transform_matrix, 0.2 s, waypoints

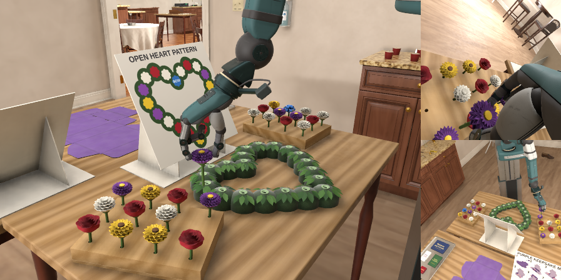R 578 189 196, 1 0 -100, 95 32 1, 27, tips 15 17 124, 15 73 126, 6 44 66. Camera 490 875 506, 9 -92 -38, -100 -9 -1
matrix: -0.315 0.949 0.010 0.578 0.949 0.315 0.004 0.189 0.001 0.010 -1.000 0.196; gripper: 0.027; thumb: 0.015 0.017 0.124; index: 0.015 0.073 0.126; middle: 0.006 0.044 0.066

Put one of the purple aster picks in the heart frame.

matrix: -0.154 0.988 0.011 0.582 0.988 0.154 0.005 0.096 0.003 0.011 -1.000 0.186; gripper: 0.012; thumb: 0.015 0.023 0.124; index: 0.016 0.067 0.125; middle: 0.006 0.044 0.065
